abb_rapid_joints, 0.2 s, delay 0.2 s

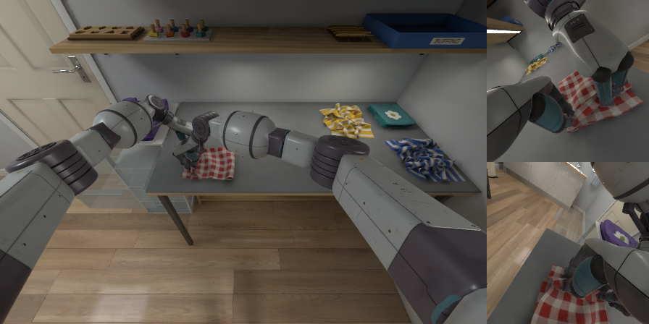R joints 82 7 -85 67 82 -51 -27, 714 236 835, -1 -5 -100, 15 99 -5, 0, tips 20 45 154, 30 61 154, 3 61 154. L joints 80 30 -71 41 116 -74 -90, 834 241 834, -2 -11 -99, -2 99 -11, 0, tips 24 -50 154, 31 -67 156, 5 -62 153. Torso joints 522. Base. Head 0 49. Camera 162 0 1494, 66 0 -75, 0 -100 0
T_ROB_R: MoveAbsJ [81.9,6.9,-84.8,66.8,81.6,-50.9,-26.9], vmax, fine, tool0;
T_ROB_R: g_MoveTo 0.0;
T_ROB_R: Set_thumb [20.2,44.6,153.8];
T_ROB_R: Set_index [30.0,60.6,154.3];
T_ROB_R: Set_middle [3.2,60.6,154.4];
T_ROB_L: MoveAbsJ [80.5,29.9,-70.7,41.4,115.6,-74.2,-90.4], vmax, fine, tool0;
T_ROB_L: g_MoveTo 0.0;
T_ROB_L: Set_thumb [23.5,-49.7,153.7];
T_ROB_L: Set_index [31.4,-66.9,155.9];
T_ROB_L: Set_middle [5.5,-61.6,153.2];
Set_torso [522.4];
Set_base [0.0,0.0,0.0];
Set_head [0.0,48.8];

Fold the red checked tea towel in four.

T_ROB_R: MoveAbsJ [81.8,6.9,-84.8,67.1,81.4,-50.6,-26.7], vmax, fine, tool0;
T_ROB_R: Set_thumb [25.4,79.6,138.4];
T_ROB_R: Set_index [28.4,40.4,144.4];
T_ROB_R: Set_middle [6.8,51.9,148.8];
T_ROB_L: MoveAbsJ [80.8,29.8,-71.1,41.3,114.8,-73.8,-90.4], vmax, fine, tool0;
T_ROB_L: Set_thumb [25.6,-82.7,138.2];
T_ROB_L: Set_index [28.2,-42.9,144.4];
T_ROB_L: Set_middle [6.6,-55.8,149.0];
Set_base [0.0,-0.1,0.0];
Set_head [-0.2,48.8];
